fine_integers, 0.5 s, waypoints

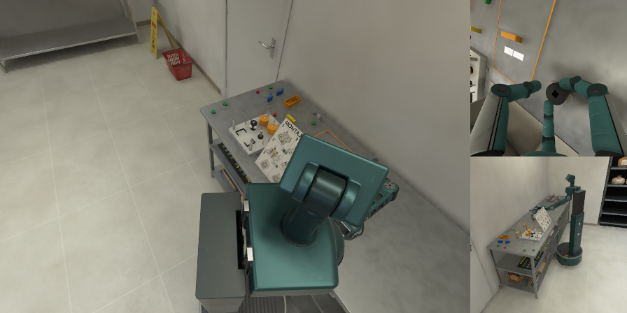R 503 463 67, -15 55 -82, 21 -79 -57, 38, tips 0 -23 150, 26 15 152, -26 15 152. Base. Camera -107 -149 1005, 5 61 -79, 100 -4 3
50268,46318,6671,-25122,-3273,1065,3839,0,-2304,14992,2587,1494,15161,-2561,1479,15169,0,0,0

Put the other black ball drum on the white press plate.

53828,34675,6671,-25058,-3158,971,2373,0,-2380,14963,1686,951,14841,-1600,901,14834,12,0,-3
